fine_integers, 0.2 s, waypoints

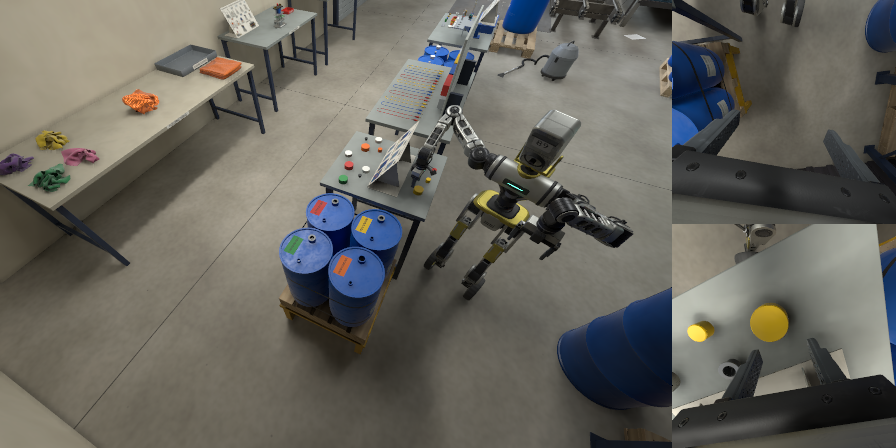R 184 -447 81, 0 1 -100, 99 17 0, 60. L 469 167 386, 0 0 -100, 0 100 0, 110. Base. Camera 1360 63 1257, -42 -42 -80, -71 70 1
18384,-44721,8119,-20263,-23992,-92,5956,46901,16685,38600,-3,31393,22,11000,0,0,0

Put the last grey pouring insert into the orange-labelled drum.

18424,-44721,8109,-20254,-23981,-65,5956,46954,16693,38577,-2,31399,9,11000,-3042,13,-274
